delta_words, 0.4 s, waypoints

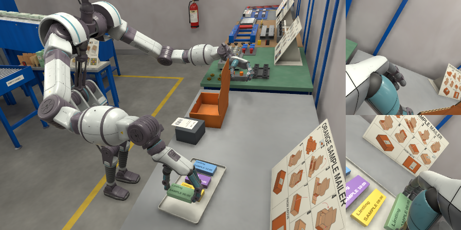R -42 673 622, -5 99 -13, 89 -1 -45, 88, tips 21 4 153, 30 112 155, 6 112 154. L 328 596 1375, -28 41 -87, -95 -2 30, 57, tips 21 -19 153, 30 -96 155, 5 -97 154. Base. Camera 1565, -5 51 86, 99 10 0

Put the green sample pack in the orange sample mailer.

R right 29 up 19 away 136 ccw 27 close 15t501519500i499488500m500493499 L near 1 tipaway 0 close 1t500500500i500500500m500500500 B500500500
